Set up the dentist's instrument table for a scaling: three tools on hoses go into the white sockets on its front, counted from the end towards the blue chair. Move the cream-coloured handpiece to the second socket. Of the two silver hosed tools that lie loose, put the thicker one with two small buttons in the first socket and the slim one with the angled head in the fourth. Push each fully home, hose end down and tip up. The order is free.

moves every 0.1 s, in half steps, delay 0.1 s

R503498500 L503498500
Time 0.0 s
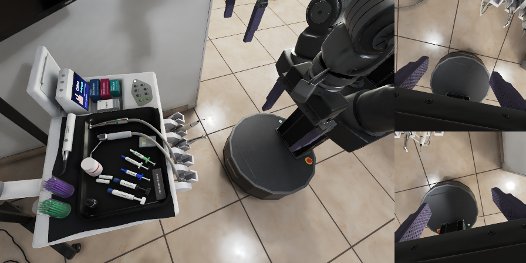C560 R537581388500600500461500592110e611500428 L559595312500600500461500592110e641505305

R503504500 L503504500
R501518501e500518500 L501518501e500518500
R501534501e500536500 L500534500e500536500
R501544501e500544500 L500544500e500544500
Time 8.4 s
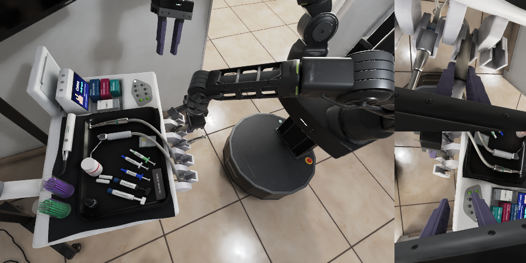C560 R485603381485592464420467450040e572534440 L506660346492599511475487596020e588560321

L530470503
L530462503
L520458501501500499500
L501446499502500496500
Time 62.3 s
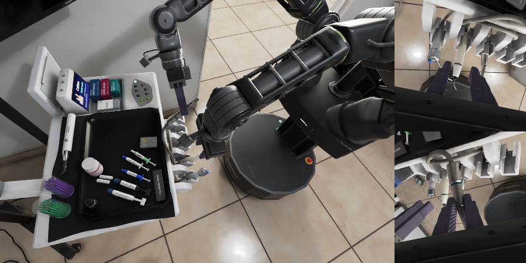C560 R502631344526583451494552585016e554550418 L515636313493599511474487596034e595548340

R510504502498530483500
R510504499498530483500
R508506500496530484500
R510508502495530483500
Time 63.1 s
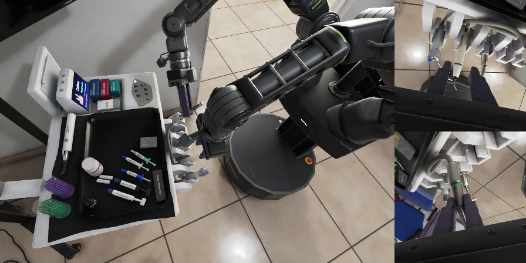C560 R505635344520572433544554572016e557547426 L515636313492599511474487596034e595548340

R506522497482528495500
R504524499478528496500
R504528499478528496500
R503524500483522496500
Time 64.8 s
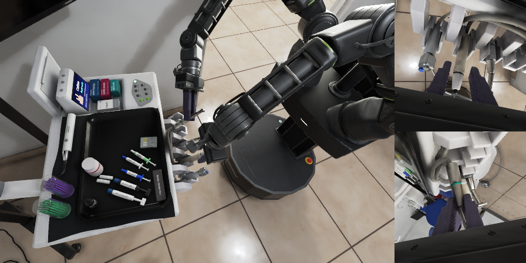C560 R506641343501554416562566543016e557551441 L516653315482598510476486596034e595550345

R507524505506504495500 L497532503500500503500
R507526505 L497526503
L499514501
hold
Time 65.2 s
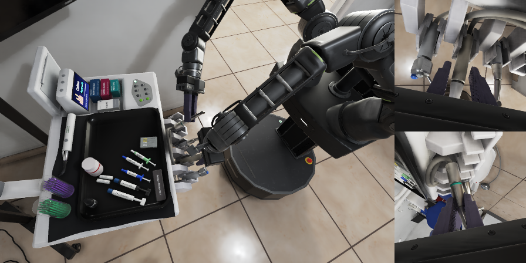C560 R506645344500555417563565542016e556552442 L515660315481598510476486596034e593553345

hold
L503496500500500500473
hold
hold
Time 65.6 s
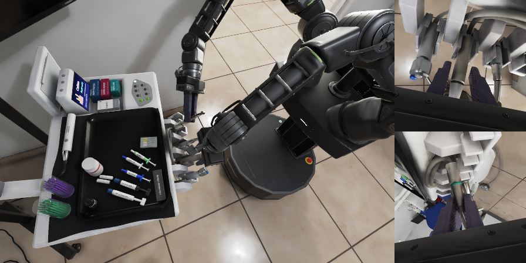C560 R506645344500555417563564543016e556552441 L515660315481598510476486596034e593553345

hold
hold
L501500499
hold
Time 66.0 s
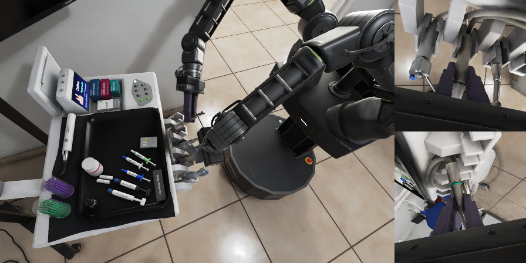C560 R506645344500555417563564543016e556552441 L515660316480598510476486596020e593553345

hold
hold
hold
hold
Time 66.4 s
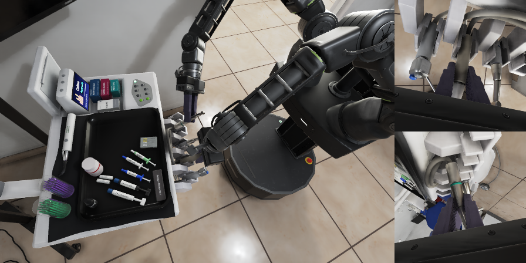C560 R506645344500555417563564543016e556552441 L515660316480598510477486596020e593553345

hold
hold
R510508496 L500500497500500497500
R513512493 L499500499502498493500
R516514496 L497502500500498492500
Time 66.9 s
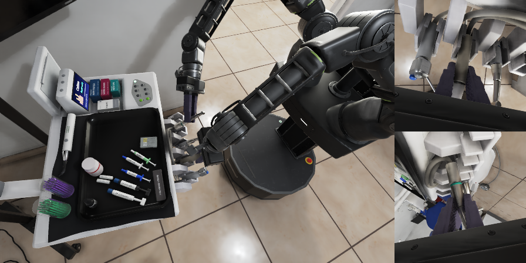C560 R506645343500555417563565543016e556552441 L515660315481598510477486596020e593553345

R518516499 L499502499500500492500
R518516499 L499502499500500492500
R517514498 L499504499502500490500
L499504499502500490500
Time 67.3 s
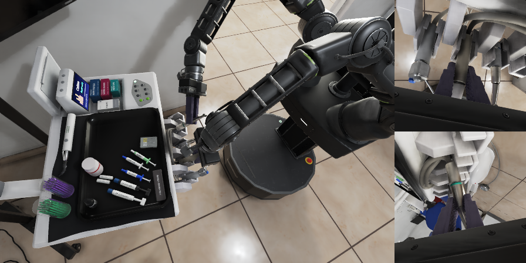C560 R508648343499556417563565542016e556553442 L514660316487599511475486596020e591557344

L499504499500500492500
L500504500500500494500
L501504499
hold
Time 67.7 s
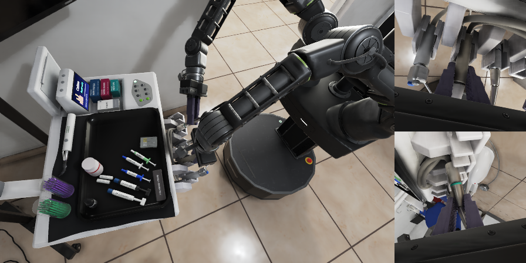C560 R509648343499556417563565543016e556554443 L513660315491599511475487596020e589560342

hold
hold
hold
R514510501502498493500
R520516501500496492500
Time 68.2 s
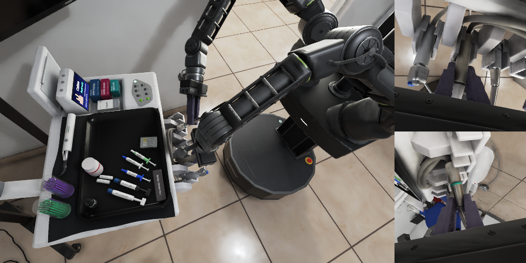C560 R509649343499556417563565543016e556554443 L513660315491599511475487596020e589560342

R524520502499496493500
R521516502499496493500
R517512501
hold
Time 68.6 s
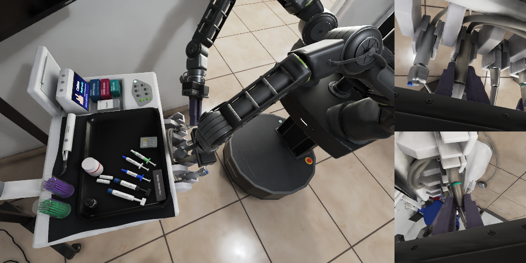C560 R512651344502554416564564543016e555556444 L513660315491599511475487596020e589560342

hold
hold
hold
R504512499
R499518499502498496500
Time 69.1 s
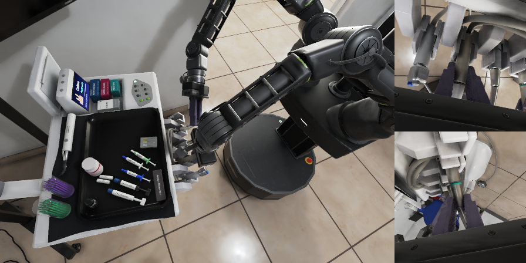C560 R512651344502554416564564543016e555556444 L513660315491599511475487596020e589560342

R494522500
R492524500502498496500
R486528499503500497500
R482532498503500497500
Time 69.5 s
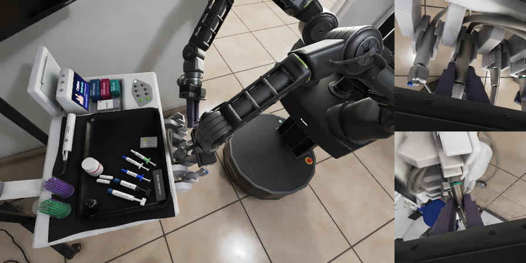C560 R509655343503553415562565543016e553560443 L513660315491599511475487596020e589560342

R485528498
R492522500
R496516501503500497500
R496516501
